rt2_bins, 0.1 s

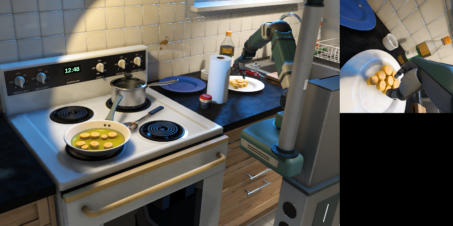R 707 -335 76, -4 -24 -97, 99 -16 0, 23, tips 15 20 125, 15 73 125, 7 43 74. Base. Camera -722 1067 725, 76 -49 -42, -53 -85 4

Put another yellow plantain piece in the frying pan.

0 128 128 118 128 128 128 195 128 128 128 128 128 128 128 128 128 128 128 128
